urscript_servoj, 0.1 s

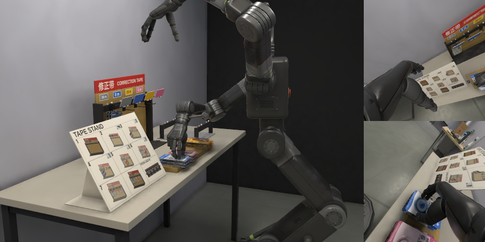R joints 53 7 -71 95 56 -66 -8, 363 147 63, 0 1 -100, 12 99 0, 44, tips 15 17 124, 24 76 126, 6 76 125, -10 40 63, -21 39 57. L joints 7 127 32 94 121 -83 22, 370 365 567, 0 0 -100, -100 0 0, 96, tips 15 12 123, 21 -106 124, 4 -106 125, -13 -107 122, -28 -104 102. Torso joints 290. Base. Camera -78 1749 542, 26 -95 -19, -97 -26 -1
servoj([0.9203, 0.1295, -1.2380, 1.6573, 0.9708, -1.1530, -0.1313]) # right
rq_move(137) # right
set_thumb([0.015, 0.017, 0.124]) # right
set_index([0.024, 0.076, 0.126]) # right
set_middle([0.006, 0.076, 0.125]) # right
set_ring([-0.010, 0.040, 0.063]) # right
set_little([-0.021, 0.039, 0.057]) # right
servoj([0.1290, 2.2226, 0.5642, 1.6393, 2.1089, -1.4486, 0.3924]) # left
rq_move(0) # left
set_thumb([0.015, 0.012, 0.123]) # left
set_index([0.021, -0.106, 0.124]) # left
set_middle([0.004, -0.106, 0.125]) # left
set_ring([-0.013, -0.107, 0.122]) # left
set_little([-0.028, -0.104, 0.102]) # left
set_torso([0.290])
set_base([0.000, 0.000, 0.0000])

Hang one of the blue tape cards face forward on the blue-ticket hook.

servoj([0.9391, 0.1248, -1.2259, 1.6729, 0.9821, -1.1782, -0.1155]) # right
rq_move(177) # right
set_thumb([0.016, 0.042, 0.118]) # right
set_index([0.023, 0.062, 0.123]) # right
set_middle([0.006, 0.063, 0.121]) # right
set_ring([-0.010, 0.040, 0.060]) # right
set_little([-0.020, 0.040, 0.055]) # right
set_base([0.000, 0.000, -0.0002])
